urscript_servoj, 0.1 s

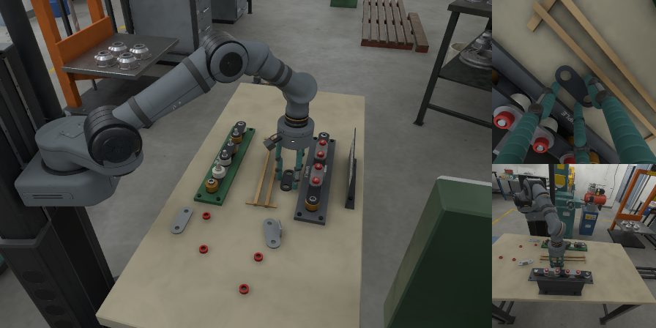R joints 27 -53 57 72 -16 60 -67, 616 127 865, 0 0 -100, -97 24 0, 52. Torso joints 774. Base. Camera 489 -710 1581, -1 78 -62, 100 0 -1
servoj([0.4769, -0.9223, 0.9899, 1.2608, -0.2794, 1.0463, -1.1664])
rq_move(151)
set_torso([0.774])
set_base([0.000, 0.000, 0.0000])

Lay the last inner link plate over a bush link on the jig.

servoj([0.4769, -0.9224, 0.9849, 1.2626, -0.2805, 1.0495, -1.1672])
rq_move(167)
